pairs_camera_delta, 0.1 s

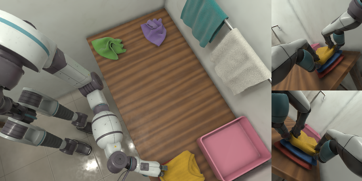R 192 519 957, 52 16 84, 75 -56 -36, 4, tips 19 41 154, 30 64 155, 5 66 156. L 128 416 989, 53 38 76, -85 17 51, 1, tips 23 -43 153, 31 -65 156, 6 -63 155. Base. Camera 1148, 0 -33 -94

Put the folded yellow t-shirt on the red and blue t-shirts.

R: position x=-1 y=+2 z=-2 rotation rx=+0.0 ry=+0.1 rz=+0.0 grip=-4 thumb thumb_x=+3 thumb_y=+14 thumb_z=-5 index index_x=+0 index_y=-2 index_z=-3 middle middle_x=+1 middle_y=+3 middle_z=-3 | L: position x=-3 y=+1 z=+0 rotation rx=+0.1 ry=+0.0 rz=+0.2 grip=-1 thumb thumb_x=+0 thumb_y=-12 thumb_z=-5 index index_x=-1 index_y=+1 index_z=-2 middle middle_x=+0 middle_y=-5 middle_z=-1 | base forward=+0 left=+0 turn_left=+0.0
